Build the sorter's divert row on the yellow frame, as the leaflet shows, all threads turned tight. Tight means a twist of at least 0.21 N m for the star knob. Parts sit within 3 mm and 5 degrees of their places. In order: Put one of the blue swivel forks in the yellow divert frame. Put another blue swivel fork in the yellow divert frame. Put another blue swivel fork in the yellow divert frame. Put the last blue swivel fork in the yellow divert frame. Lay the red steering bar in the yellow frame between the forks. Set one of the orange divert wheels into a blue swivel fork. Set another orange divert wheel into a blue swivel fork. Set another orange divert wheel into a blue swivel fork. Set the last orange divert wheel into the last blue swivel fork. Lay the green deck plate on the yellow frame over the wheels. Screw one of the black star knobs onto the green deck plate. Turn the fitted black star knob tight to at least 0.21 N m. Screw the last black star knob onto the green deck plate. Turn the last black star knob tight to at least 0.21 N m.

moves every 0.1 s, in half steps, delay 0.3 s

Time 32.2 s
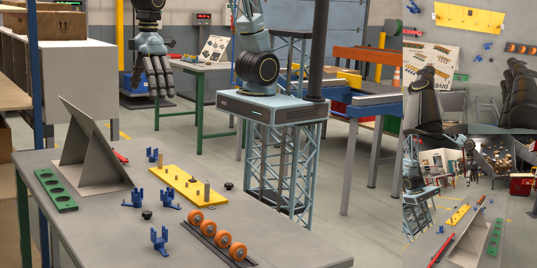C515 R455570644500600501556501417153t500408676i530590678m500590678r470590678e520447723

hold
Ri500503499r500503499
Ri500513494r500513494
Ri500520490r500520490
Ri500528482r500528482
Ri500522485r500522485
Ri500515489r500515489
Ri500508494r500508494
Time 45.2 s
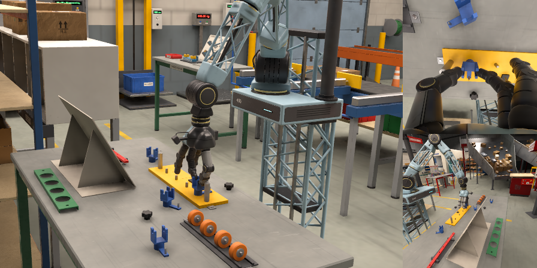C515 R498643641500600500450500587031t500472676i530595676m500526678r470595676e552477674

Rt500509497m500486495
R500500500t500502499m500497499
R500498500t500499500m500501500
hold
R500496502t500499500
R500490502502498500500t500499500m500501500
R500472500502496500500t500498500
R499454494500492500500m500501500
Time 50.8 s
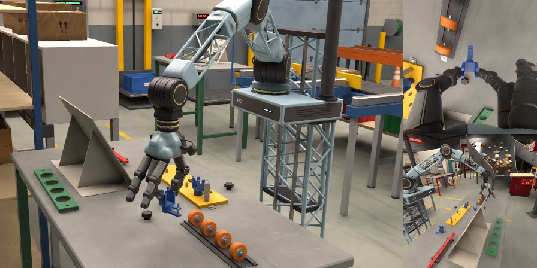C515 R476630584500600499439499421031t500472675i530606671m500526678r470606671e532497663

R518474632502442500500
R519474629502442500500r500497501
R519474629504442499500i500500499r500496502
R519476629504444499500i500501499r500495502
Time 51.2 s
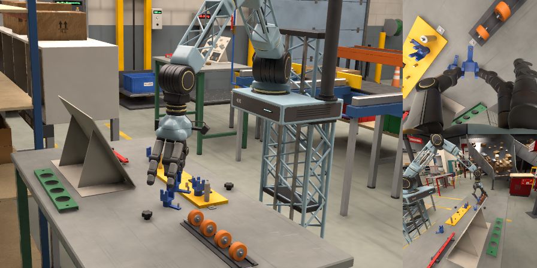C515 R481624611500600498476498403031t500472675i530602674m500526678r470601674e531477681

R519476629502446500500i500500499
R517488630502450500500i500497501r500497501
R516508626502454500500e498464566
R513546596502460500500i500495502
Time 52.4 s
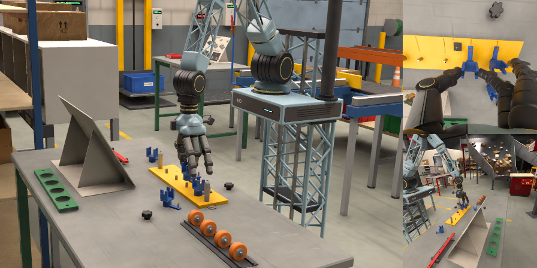C515 R488637658500600499550499413031t500472675i530596676m500526678r470595676e520466703

R500500498
R499504496
R499508496
R500510498
R500510500
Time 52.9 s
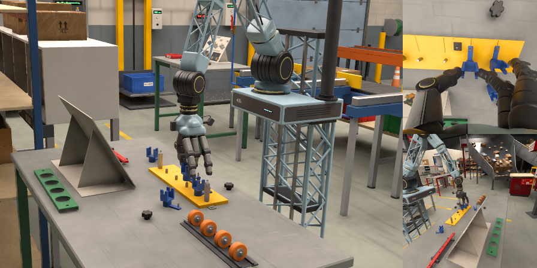C515 R488637658500600499550499413031t500472675i530596676m500526678r470595676e520467702

R500510500
R500512500
R500512500
R500512500
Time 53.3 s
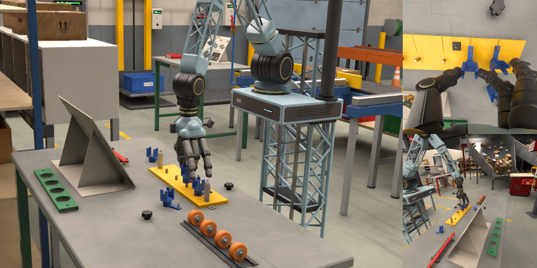C515 R488639658500600499550499413031t500472675i530596676m500526678r470595676e519468701

R500512502
R500512502
R500512500
R500508500
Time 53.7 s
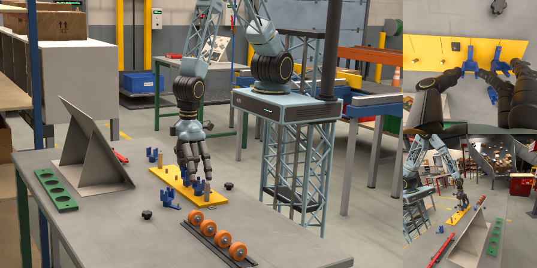C515 R488642657500600499550499413031t500472675i530596676m500526678r470595676e518470699

R500504500
R500500500
hold
hold
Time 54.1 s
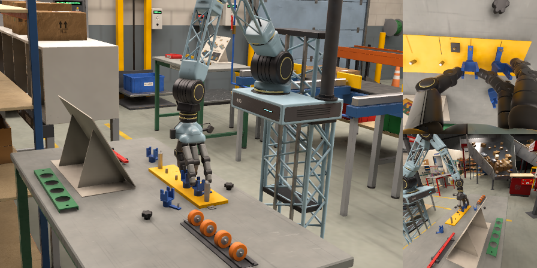C515 R488643658500600499550499413031t500472675i530596676m500526677r470595676e517470699

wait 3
Rt500507498m500489497
R500498500t500501500m500499500
Rt500499500m500501500
Rt500499500
Rt500499500
Rt500499500m500500499
Rt500498500m500501500
Rt500498500m500502500
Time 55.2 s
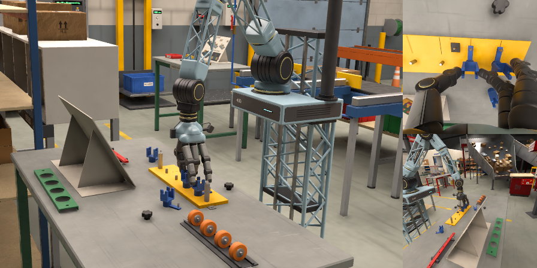C515 R488643658500600499550499413035t500470676i530596676m500528678r470595676e517470699

hold
Ri500502499m500501500r500502499
Ri500514492m500501500r500515492
Ri500517491r500517491
R500496502t500499500i500516490r500516490
R500494502i500514490r500515489
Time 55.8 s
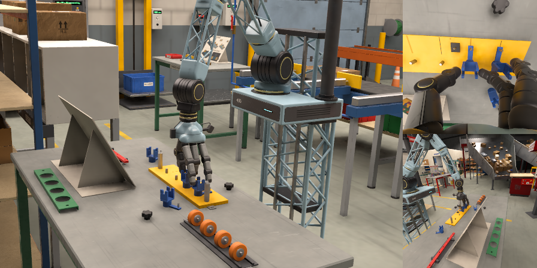C515 R488643657500600499550499413039t500468676i530596675m500529678r470596676e517470699

R500484500500502500500i500513490m500501500r500513490
R500470498502506500500i500509493r500509493
R493464481502522500500i500506496r500506496
R480466453500546500500
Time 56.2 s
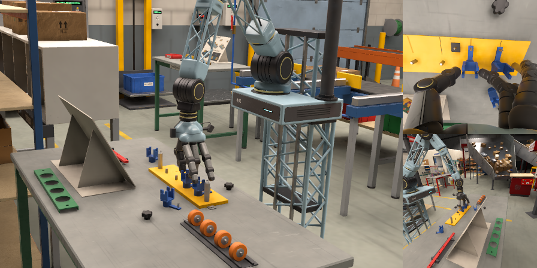C515 R488642658500600499550499413040t500467676i530616663m500530678r470616663e518469700

R471478431500568500500t500496500m500504500
R469490423501578498500
R469498423502580500500t500496500
R469502425500580500500
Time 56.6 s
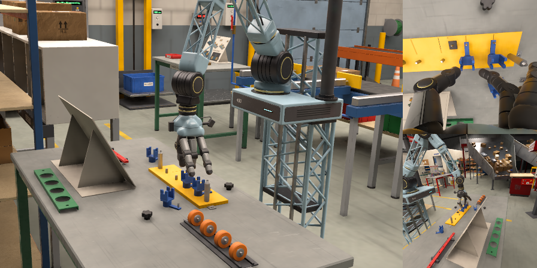C515 R485636651500600499529499404041t500467676i530624657m500531678r470624657e523468697

R469506423500576500500
R469508423500570500500
R471512433500552502500e517542444
R480516453499528502500e509534461
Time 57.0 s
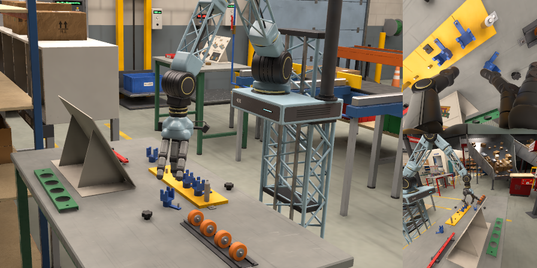C515 R479635636501600500471501404048t500463676i530624657m500534678r470624657e527476685

R490516476
R496510491
R500504498
hold
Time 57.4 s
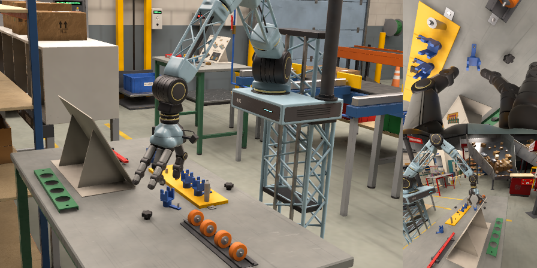C515 R474638624501600501443501418049t500463676i530624657m500535678r470624657e529483676

hold
hold
R498508500
R496518501
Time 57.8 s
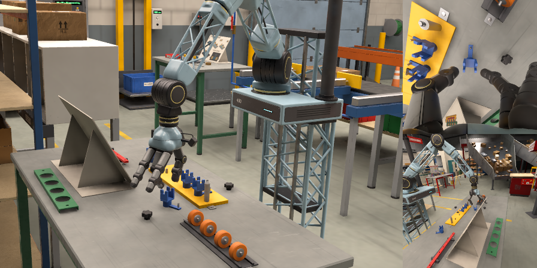C515 R473639623500600500443500418049t500463676i530624657m500535678r470624657e528483676

R496528501
R498530500t500502500m500499500
R500526502t500505500m500495500
R500518500t500509500m500492500
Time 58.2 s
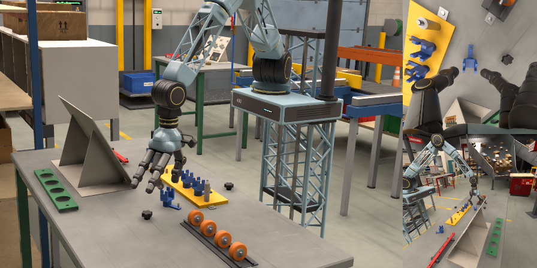C515 R473641623500600500443500418049t500463676i530624657m500535678r470624657e527485675

R498508500t500511500m500489500
R498504500t500504499i500499501m500495499r500499501
Rt500508498i500496504m500488497r500496504
Rt500512496i500493506m500480493r500493506
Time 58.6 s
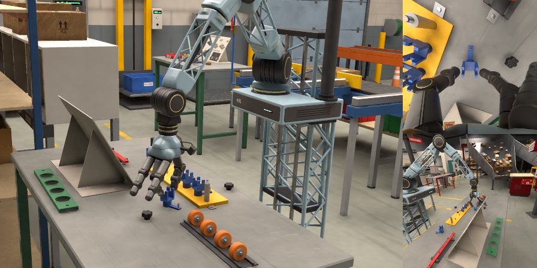C515 R473646623500600500443500418038t500468676i530624657m500529678r470624657e526488673

Rt500514496i500491507m500479493r500491507
Rt500515496i500491507m500479493r500490507
R500496502i500493505r500493505
R498482507500498500500i500497502
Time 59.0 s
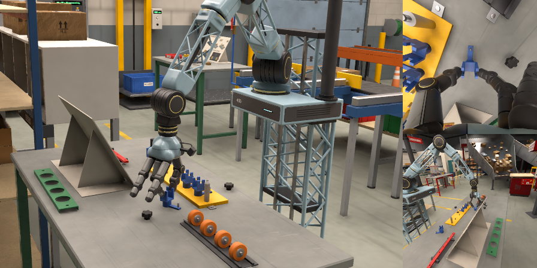C515 R473646623500600500443500418032t500471675i530621661m500526677r470621661e525488673

R494468518500492500500r500501499
R481462550500482500500
R469466584500470500500
R458470607500458500500i500502498r500504498
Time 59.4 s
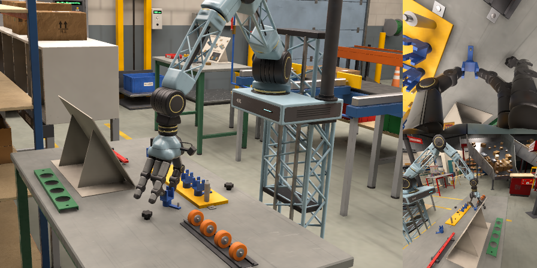C515 R472644624500600500444500417031t500472676i530606671m500526678r470606672e526485676

R458474615500448500500
R458478615500444500500e456462581
R458480617502442500500
R465478620502440500500m500478492r500499500
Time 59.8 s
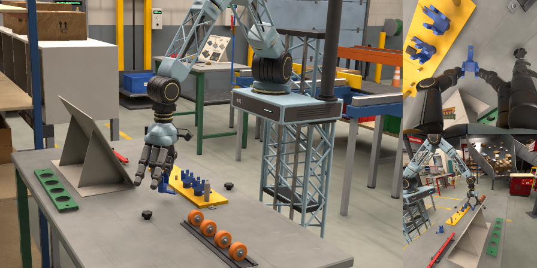C515 R466638641500600500466500406031t500472676i530604673m500526678r470605672e518476690

R478478623502440500500
R503478621502444500500r500498501
R526482615502448500500r500495503
R545494600500454500500
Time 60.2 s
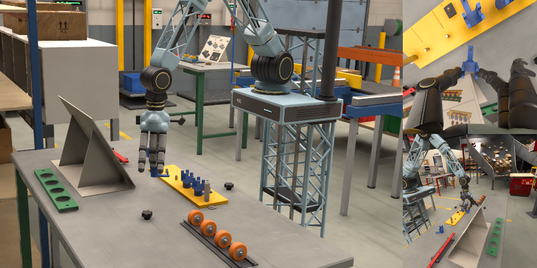C515 R459633665500600500508500400031t500472676i530602674m500526678r470606671e510468708

R551510582500464500500
R537528549502480500500
R517536519502492500500
R502528501
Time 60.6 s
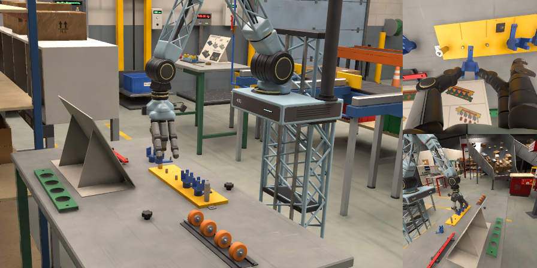C515 R465631688499600499543500410031t500472676i530602674m500526678r470602673e511461724

R499512502
R500500500500500500500
R500500500
hold
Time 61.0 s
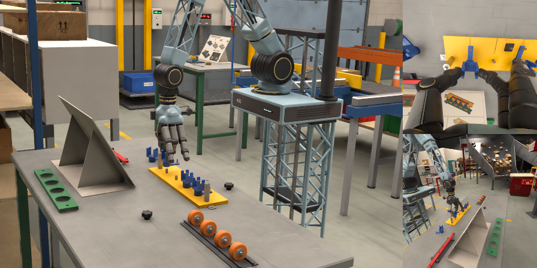C515 R468637692500600500549500413031t500472676i530602674m500526678r470601674e508464722

hold
hold
R502502501500498498500
R502504501
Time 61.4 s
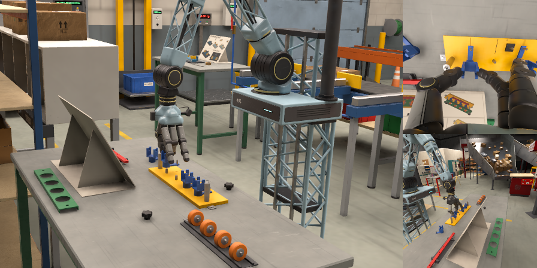C515 R468637692500600500549500413031t500472676i530602674m500526678r470601674e508464722

R502508501
R502510501
R502512501
R500512500
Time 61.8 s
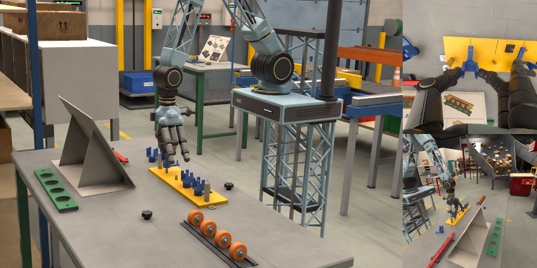C515 R469638692500600500550499413031t500472676i530602674m500526678r470601674e507464723

R500512500
R500512500
R500512500
R500512500
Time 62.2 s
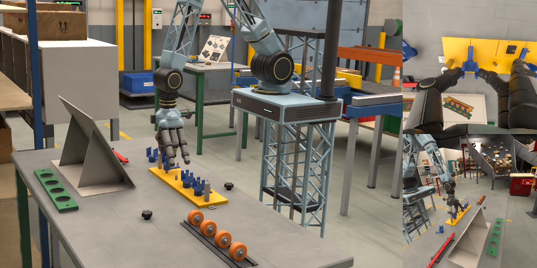C515 R469640692501600500550499413031t500472676i530602674m500526678r470601674e505466721

R500512500
R500510500
R500506500
hold
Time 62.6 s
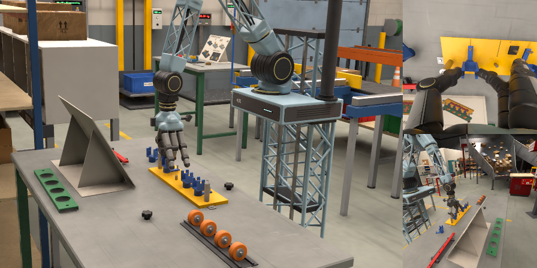C515 R469643692501600500550499413031t500472676i530602674m500526678r470601674e503467720

R500500500
hold
hold
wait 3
Rt500508497i500504498m500487496
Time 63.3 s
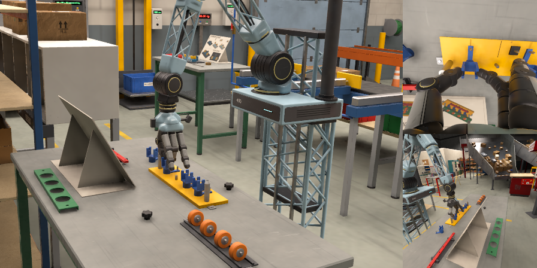C515 R469643692501600500550499413031t500472676i530602674m500526677r470601674e503468720

R500498500t500501500i500501500m500498500
Rt500499500m500501500
R500496500
R500494502t500499500
R500490500t500499500m500500499
R500476500500508500500t500498500i500506497m500501500r500504497
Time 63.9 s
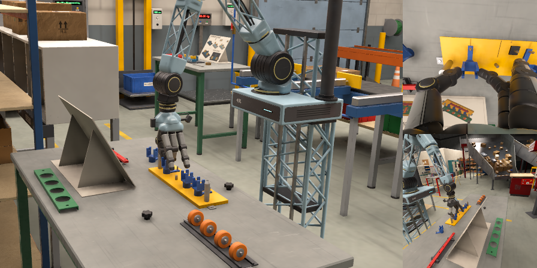C515 R469643692501600500550499413035t500470676i530601675m500528678r470601674e503467720

R499460502500524500500
R494450518500552500500t500495500i500508495m500505500r500507496
R486452534500578500500t500494500i500513491m500506500r500513491
R478466546500592498500i500513491r500515489
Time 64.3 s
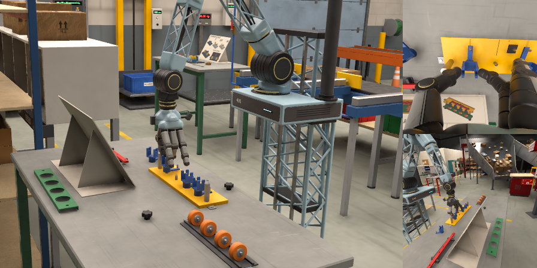C515 R469638692500600500543500410037t500469676i530604673m500529678r470603672e507464722

R476484553500596498500i500507494r500513490
R474498556502596500500i500505496r500510492
R476504553502596500500i500508493
R477506551502596500500
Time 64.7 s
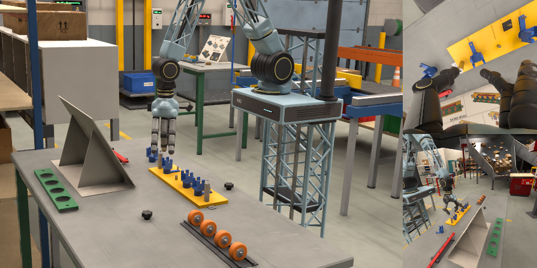C515 R465631701500600499483499401048t500464676i530616664m500534678r470618662e513460725

R477508551500594500500i500506495r500502498e497508480
R477508551500594500500
R478508553500594500500
R476508555502594500500
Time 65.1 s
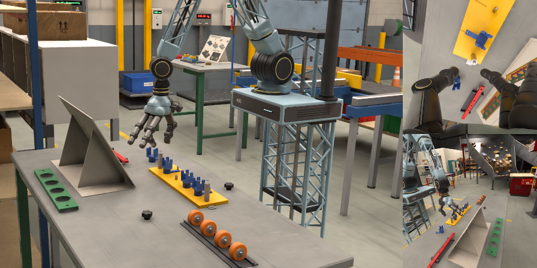C515 R460632712500600499424500435049t500463676i530624658m500535678r470624658e513461722

R475510558502594500500
R471512560500592500500
R470516563500586500500
R476520555500558500500
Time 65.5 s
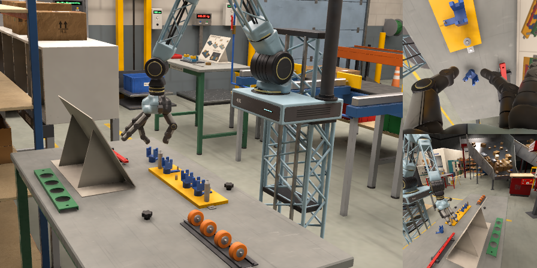C515 R456634723501600500400501498049t500463676i530625657m500535678r470624657e510464719

R482522537500530502500
R493516520
R498506507
R500502500
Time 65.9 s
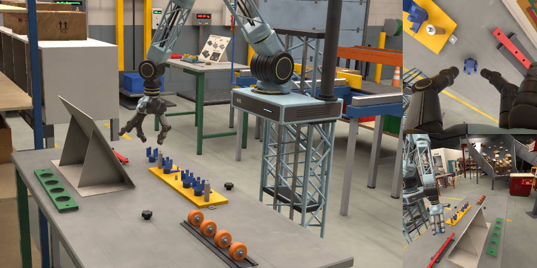C515 R451638733500600499409501542049t500463676i530625657m500535678r470625657e504468719

hold
hold
hold
R504506499502502500500
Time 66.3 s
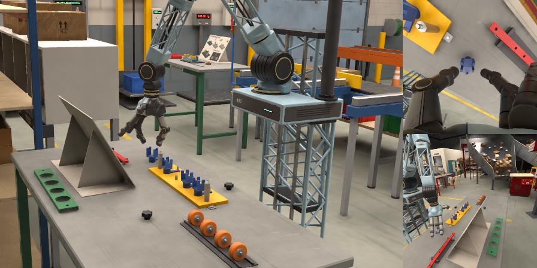C515 R450639734500600499409500542049t500463676i530625657m500535678r470625657e503468719

R507516496
R507526496
R504530499t500502500m500499500
R502528501t500506500m500495500e481518496
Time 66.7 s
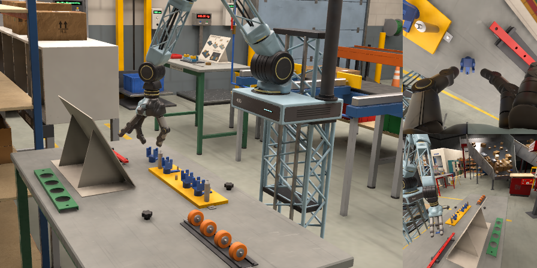C515 R451640734500600500410500543049t500463676i530625657m500535678r470625657e502469718

R502520500t500509500m500492500e485514496
R502510500t500510500m500489500e491508498
R500504500t500504499i500499501m500495499r500499501e495502503
Rt500509497i500496503m500488496r500496504
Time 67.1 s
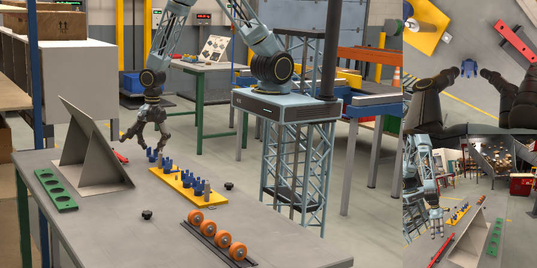C515 R452646734500600501410500543041t500467676i530625657m500531678r470625657e498472717

Rt500513495i500492507m500480493r500493506
Rt500514495i500492507m500479493r500492506
Rt500514496i500492506r500492506
R500496500i500492506r500492506
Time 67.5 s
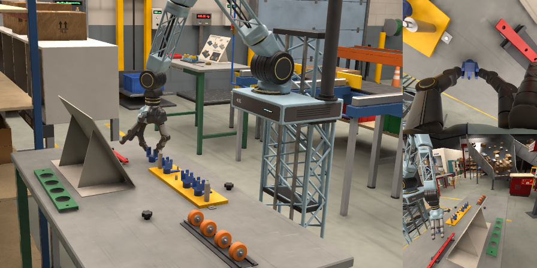C515 R452646734500600500410500543033t500471675i530622659m500527677r470623658e498473718

R500478500500502500500i500492505r500492505
R501456498500504500500i500492505m500479493r500492505
R518434481500510500500i500492505r500492505e565458495
R536426460500518500500i500492505r500492505e581446503
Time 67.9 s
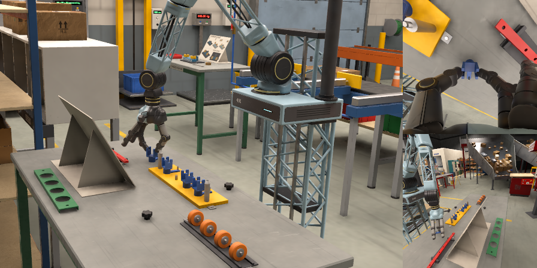C515 R452645734500600500410500543031t500472675i530611668m500526677r470612667e499472718

R558442434500524498500i500493504r500492505e580448509
R573466419500526498500r500491504e568460510
R581486408501528498500e554472503
R582492406502530500500i500498501r500495502e547478499
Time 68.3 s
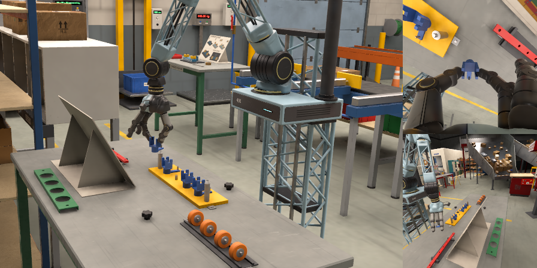C515 R458632727500600500415500553031t500472675i530602673m500526677r470602673e514462719

R578494405500530498500e540484494
R571494403498530499500e533490492
R553494397498530499500e529498476
R532494387500528498500e528508456
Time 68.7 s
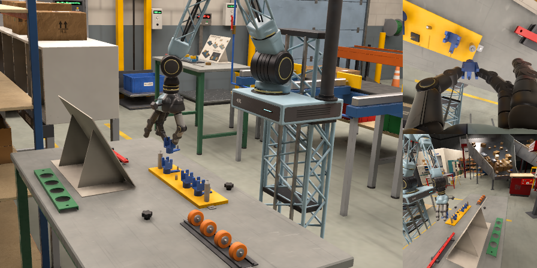C515 R474630708500600501428499570031t500472675i530599675m500526677r470595676e524457718

R509502385500526498500
R486514392500522500500
R479528421498516500500
R486538458498508499500
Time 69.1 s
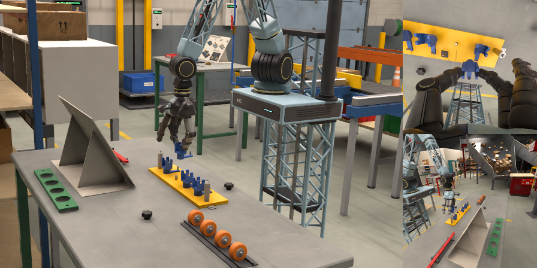C515 R482629685500600501444499583031t500472675i530599675m500526677r470595676e530458709

R495536489
R498520500
hold
hold
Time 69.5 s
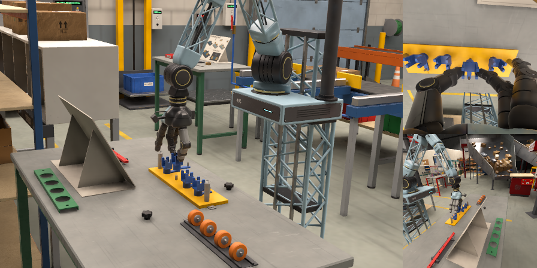C515 R479636674501600501450500587031t500472675i530599675m500526677r470595676e527465700

hold
hold
R500502500500502502500
R500506502503502503500
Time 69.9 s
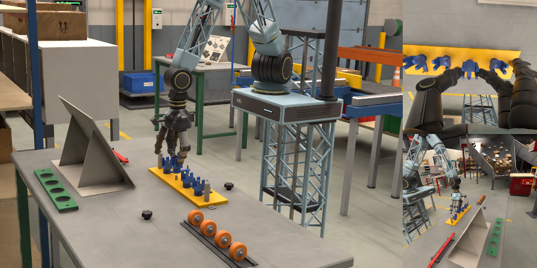C515 R479636675501600500450500587031t500472675i530599675m500526677r470595676e526465700

R500510502
R500510500
R498512500
R500512502
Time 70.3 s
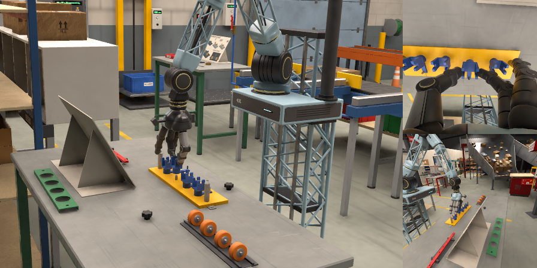C515 R479637675499600501451499587031t500472675i530599675m500526677r470595676e527466699

R500512500
R500510500
R500512500
R500512500
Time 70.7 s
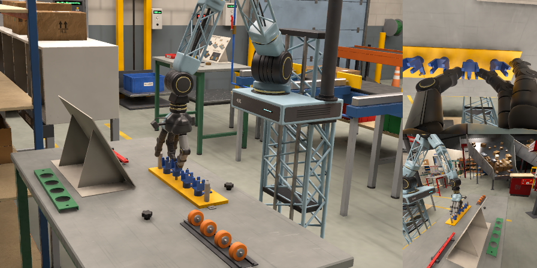C515 R479640675499600502451498587031t500472675i530599675m500526677r470595676e525468697

R500512500
R500512500
R500510502
R500506500
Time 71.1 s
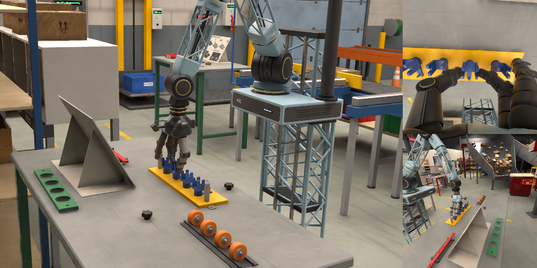C515 R478642675499600502451498587031t500472675i530599675m500526677r470595676e524469696

hold
hold
Rt500509497i500499500m500485495
Rt500503499m500495499
R500500500t500499500i500501500m500501500
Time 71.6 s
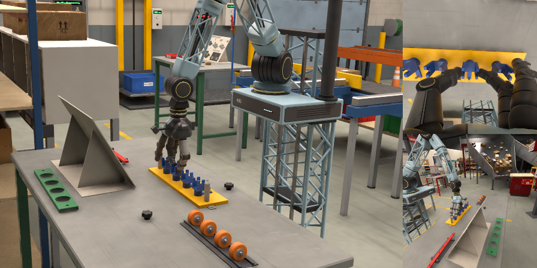C515 R479644675499600502451498587032t500472675i530598675m500527677r470595676e523470695

Ri500501500
Rt500499500
Rt500499500m500501500
Rt500498500
Rt500498500m500501500
R500496500
R500494500
R500488500
R500472500500502500500
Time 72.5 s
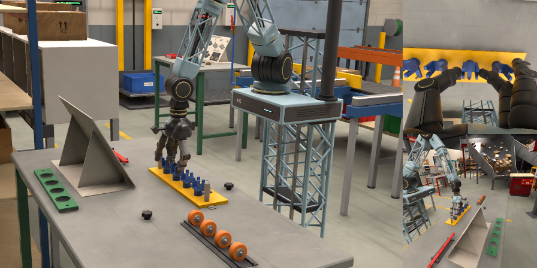C515 R479643675499600501451498587038t500469675i530599675m500529678r470595676e523470695

R497452505500508500500i500509494r500511494
R485428516500520500500t500499500i500514491r500520489
R467420533500532500500t500501500i500525482m500499500r500528482
R440444558500542500500t500500501i500519486
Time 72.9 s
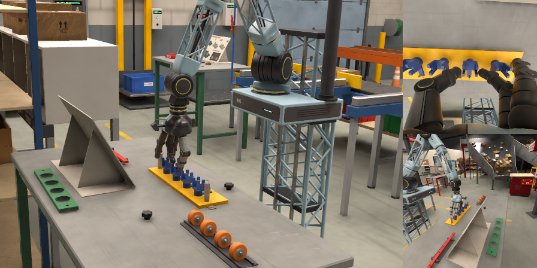C515 R478638675499600501453498588038t500469675i530600674m500530678r470596675e527466698

R419480581500550500500t500504499i500510493m500493498r500509493
R407512592500556500500t500501500i500504496m500499500r500504496
R407522592500558500500t500501500m500499500
R409526592500560500500t500506499i500498502m500493499r500498502
